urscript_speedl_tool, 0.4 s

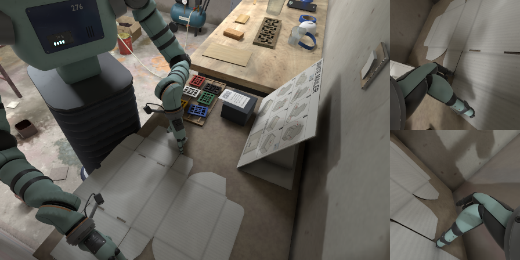R -143 632 112, 37 89 -27, 71 -45 -53, 61, tips 12 -11 103, 13 88 104, 5 37 62. L -36 644 509, -13 97 20, -56 -24 79, 60, tips 13 11 103, 13 -88 104, 5 -36 62. Base. Camera 665, 4 75 66, 100 -6 0

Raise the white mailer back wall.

speedl(in_tool([0.001, 0.016, -0.025, 0.00, 0.00, 0.00]), a=5) # right
rq_move(83) # right
set_thumb([0.005, 0.023, 0.008]) # right
set_index([-0.001, -0.018, 0.003]) # right
set_middle([0.000, 0.000, 0.000]) # right
speedl(in_tool([-0.002, -0.001, -0.020, 0.00, 0.00, 0.00]), a=5) # left
rq_move(86) # left
set_thumb([0.000, -0.014, 0.002]) # left
set_index([-0.001, 0.024, 0.007]) # left
set_middle([0.000, 0.000, 0.000]) # left
set_base([0.000, 0.000, 0.000])
